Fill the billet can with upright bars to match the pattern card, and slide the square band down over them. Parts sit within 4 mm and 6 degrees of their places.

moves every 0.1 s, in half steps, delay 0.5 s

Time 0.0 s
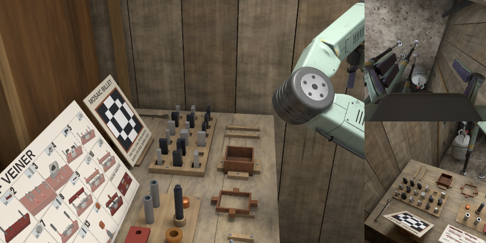C529 R616620481500600500498500600120e557588419

hold
R490500497
R474502489
R449504481
R427506472
R412508467e485524424
R404510465e495508406
R404508465e506496403
R406508465e509502415
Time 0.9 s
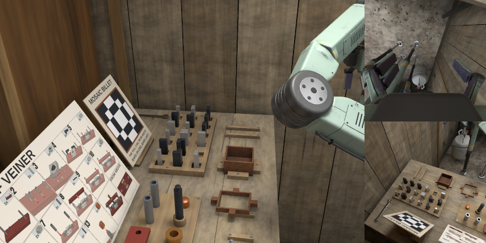C529 R612620480500600500498500600120e556589418

R404508465e515498421
R402508464e515500427
R416506468e519490441
R430506475e516492457
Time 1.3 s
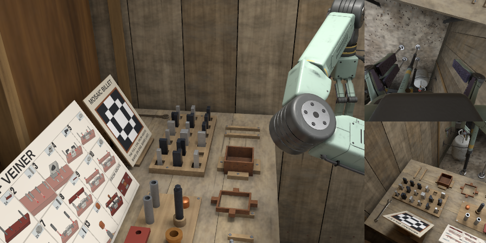C529 R594622473501600500498500600120e552594402

R457502484
R481500494
hold
hold
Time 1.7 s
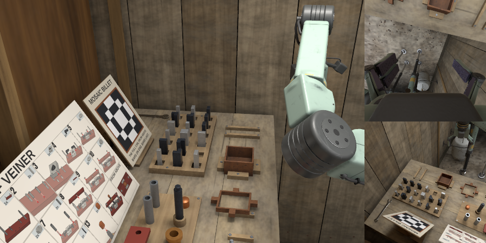C529 R574623466501600500499500600120e554595385

hold
B502498498
B506491493
B511483486
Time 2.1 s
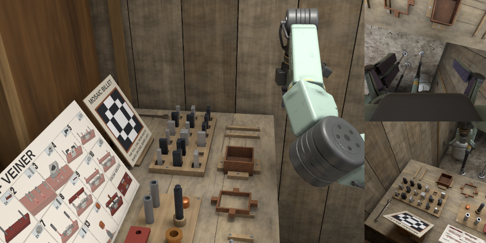C529 R566624463501600500498500600120e556594379

B516474478
R499502502 B520468473
B523463470
B524461468
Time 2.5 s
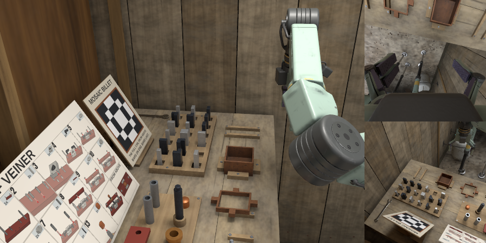C529 R566624464500600500499500600120e556594379

B524461467
B522464469
B520469473
B516475479
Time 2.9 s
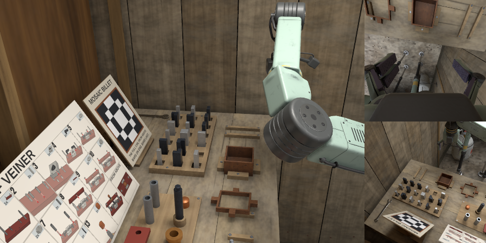C529 R563624484500600500505500600120e549594397

B511483485
B506491492
hold
hold
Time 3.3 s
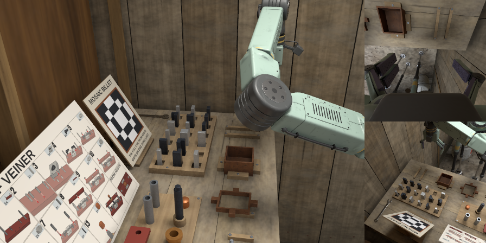C529 R561624511500600500515500599120e538594426

hold
hold
hold
hold
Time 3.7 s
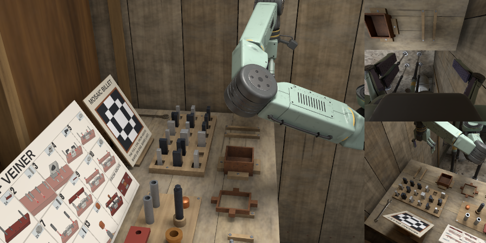C529 R560624523500600500518500598120e534594442

R480506508500500500460
R458512518500500500460
R431520530500500500460
R412526539500500500460e491518520
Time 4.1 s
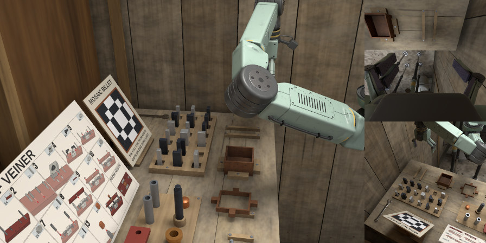C529 R560624522500600500518500598120e534594441

R402530544500500500460e501496517
R397530544501500503460e501492521
R397528544501500503460
R397530544502500501460
R397532544501500503460
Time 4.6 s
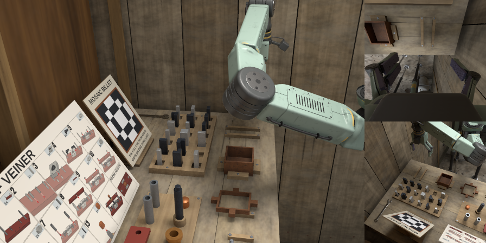C529 R553626526500600500518500598109e533597443

R398530542501500503460
R399528545
R399530545
R401534546
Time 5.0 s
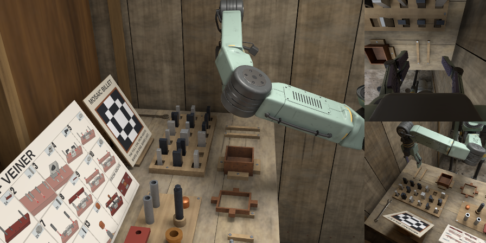C529 R532632535501600499518500598073e532597449

R409536542
R431536530
R456534517
R479526508
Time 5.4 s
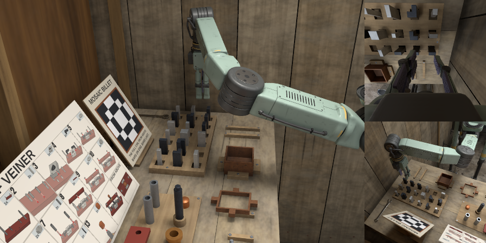C529 R510639545502600499518500598037e531602461

R492518506
hold
hold
hold
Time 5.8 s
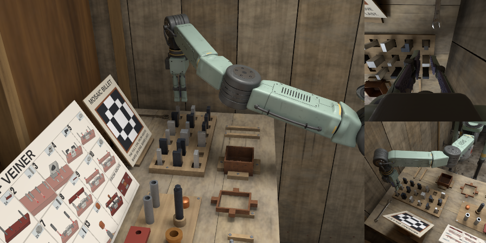C529 R492646553502600499518500598024e533606476

R500500500
hold
hold
R501510498
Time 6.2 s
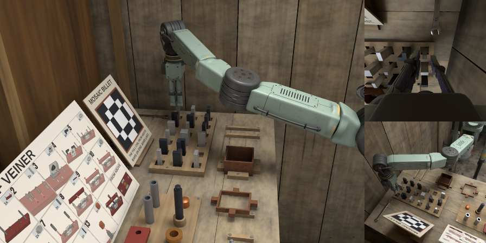C529 R489650554501600500519500598024e533609478

R501520498500500500495
R501520498
R500512500
hold
R500502500
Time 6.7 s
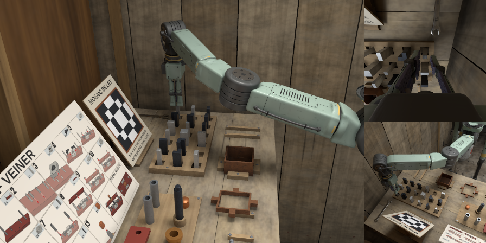C529 R489650554500600500518500598024e533608478

R500500500500500500481
hold
hold
R500500500
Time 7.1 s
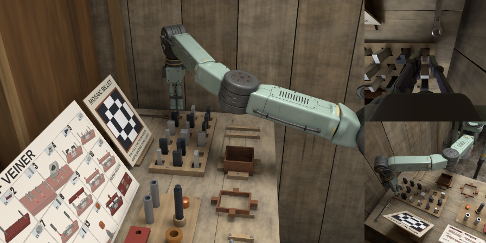C529 R489654554500600500518500598019e532610476

hold
hold
R500498500
R500486500
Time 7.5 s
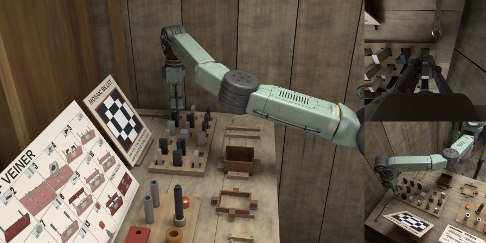C529 R489654554500600500518500598012e532610476

R500470500500498500500
R503450499500488500500
R504434495500478500500
R514428482499468502500
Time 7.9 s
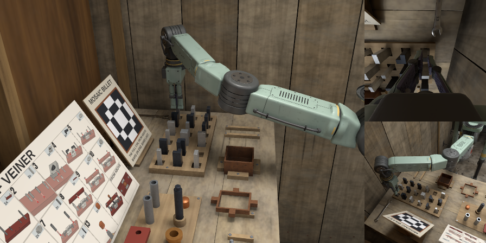C529 R489654554500600500518500598011e532610476

R526438466499464502500
R538460449500462500500
R543478440501462498500
R546494435501462498500
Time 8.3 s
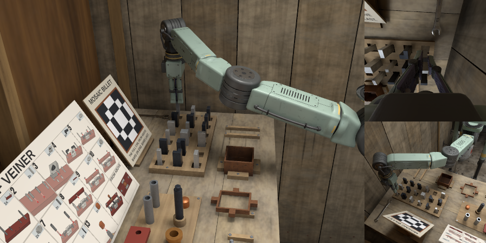C529 R490646554500600500513500599011e533607477

R549498434499462497500
R551500435499462497500
R548500436499462497500
R548500438501462498500
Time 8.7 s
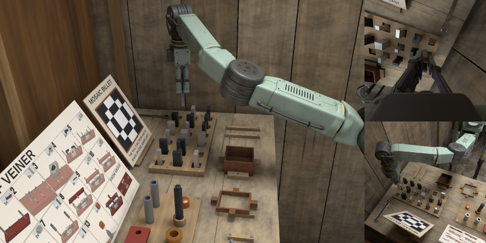C529 R496635546499600500487500599011e533600470

R548500436501462496500
R549500434501462498500
R549500434499462497500
R551500435499462497500
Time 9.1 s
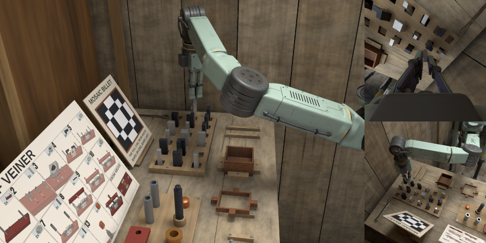C529 R506635532499600500460499592011e532598451

R548500438499462497500
R546500437501462498500
R548500436501462498500
R549500434501462498500
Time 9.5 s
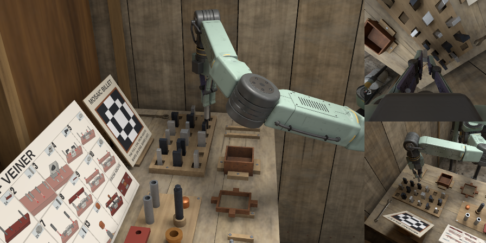C529 R515635518499600500436499577011e534596435

R549500434499462497500
R549502434499462497500
R547502440499464497500
R539506450500470500500
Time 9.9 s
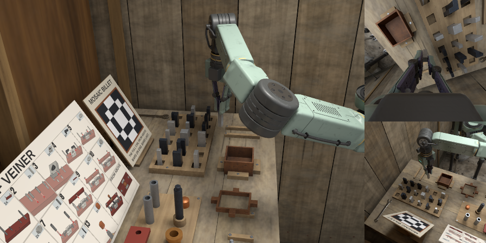C529 R525635505499600500418499557011e540594420

R529508463500478500500
R516510476501488498500
R508508488
R504506495
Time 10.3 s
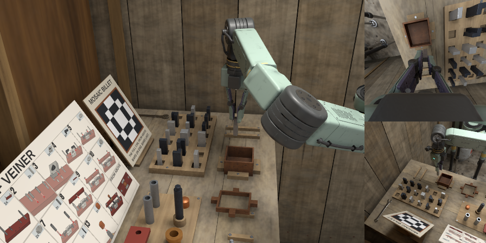C529 R535635491499600500405499532011e549592405

hold
hold
hold
hold
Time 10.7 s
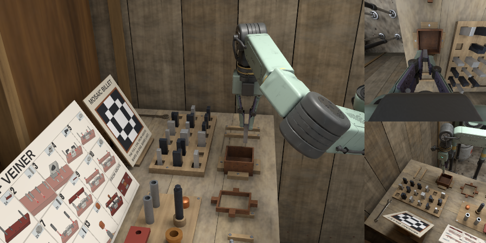C529 R540637484500600500402500519011e556591396

R499506502
R499516502
R502530501
R500542500
R500550500
R500550500
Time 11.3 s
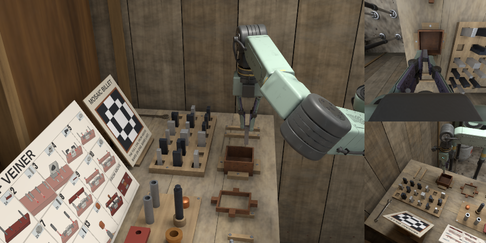C529 R541637484500600500402500519011e556592396

R500540500
R500528500
R500518500
R500510500
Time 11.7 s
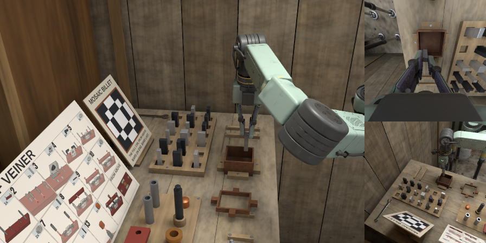C529 R541645484500600500402500519011e555594395

hold
hold
R500500500500498500510
R500500500500498500508
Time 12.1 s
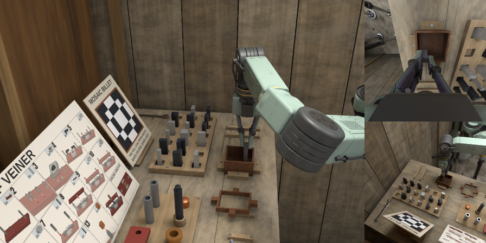C529 R541653484500600500402500519011e554598394

hold
hold
R500498500
R500488500
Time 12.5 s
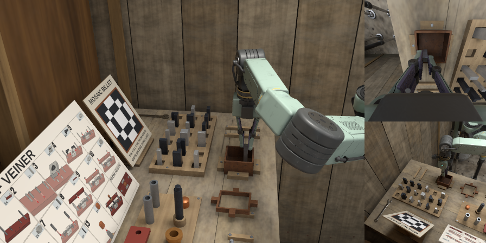C529 R541653484500600500402500519011e554598394

R497478503500500500517
R479478518
R460482539
R441488559
R430492572
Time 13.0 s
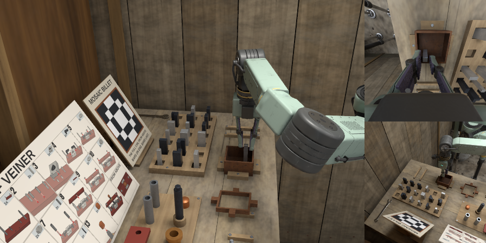C529 R541653484500600500402500518019e554598394

R427496575
R425498576
R425500576
R425500576
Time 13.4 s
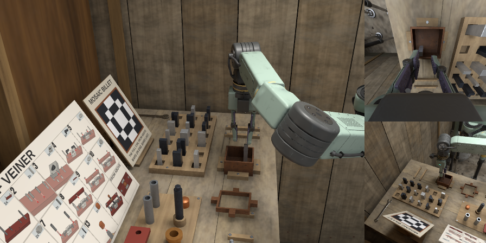C529 R537649488500600500402500518032e551596399

R425500575
R425500575
R425502576
R425502575
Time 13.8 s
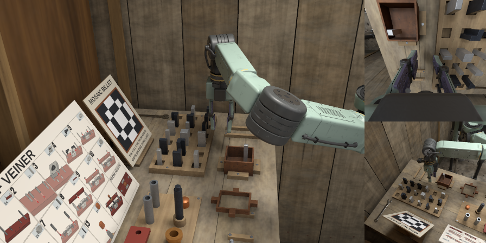C529 R522648503501600500402501518036e541595416

R426502573
R435504565
R450508549
R467510531
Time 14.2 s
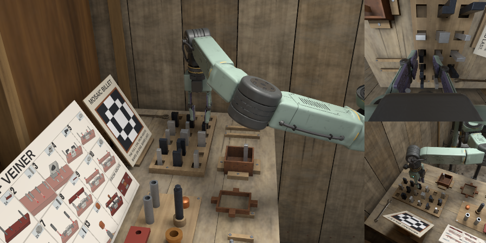C529 R506648519501600500402501518036e534597434

R479510518
R491510510
R497508503499502502500
hold
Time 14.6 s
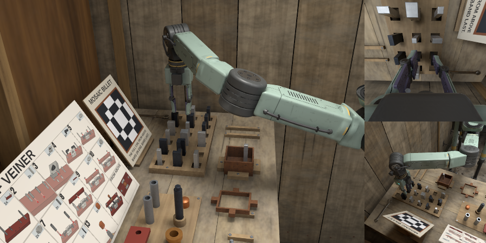C529 R492648535501600500402501518036e532600455

hold
hold
hold
R500508500
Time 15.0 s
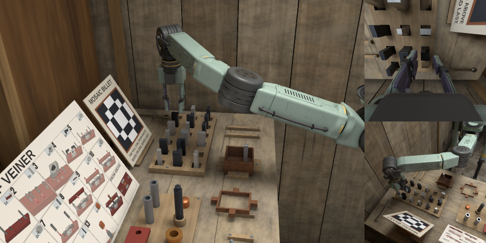C529 R487650540500600500402500518036e532602462

R501518498500500500495
R501520498
R501512498
R500504500
hold
